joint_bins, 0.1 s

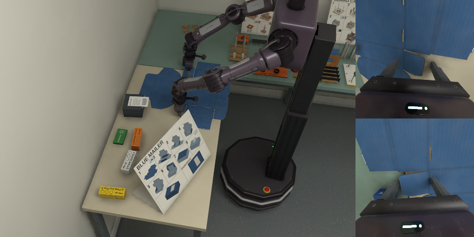R joints 65 0 -129 22 -51 18 122, 579 -174 839, 0 -7 -100, -12 99 -7, 86. L joints 66 28 -113 58 -35 15 132, 536 158 853, 4 -37 -93, -11 92 -38, 86. Torso joints 924. Base. Camera 140 1502 2382, 19 -62 -76, -95 -30 0

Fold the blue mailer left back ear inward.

125 124 123 121 129 134 129 199 128 127 128 126 128 129 128 199 128 128 128 128
